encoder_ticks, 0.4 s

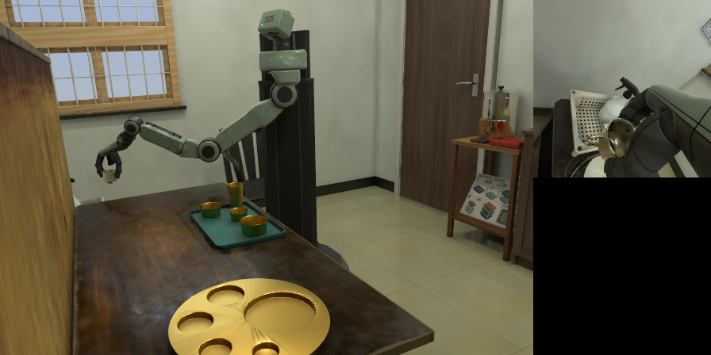R joints 82 51 67 -12 -76 16, 164 -802 762, -2 -11 -99, -17 -98 11, 55, tips 20 18 149, 31 93 150, 8 92 150, -14 52 67. Torso joints 364. Base. Camera 1885 134 1185, -96 -12 -25, -11 99 -5
2984,2628,2808,1911,1181,2229,55,20,18,149,31,93,150,8,92,150,-14,52,67,364,0,0,2048

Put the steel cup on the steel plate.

3076,2627,2794,1955,1204,2173,40,21,32,147,30,86,150,8,85,149,-14,52,67,364,0,0,2048
